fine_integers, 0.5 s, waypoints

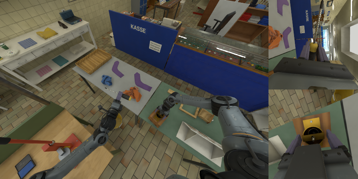R 351 -374 150, -9 24 -97, 95 33 0, 90. L 546 -65 488, 79 -61 -12, -10 -31 94, 27. Base. Camera 222 -29 1057, 48 -22 -85, -42 -91 0
35055,-37426,15046,-16967,-23777,-2155,8965,54570,-6453,48846,16949,5249,9107,2684,0,0,0

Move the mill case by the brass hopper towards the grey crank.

34988,-37292,14514,-16821,-23796,-2248,4965,54588,-6400,48805,16954,5248,9116,0,0,6,-2
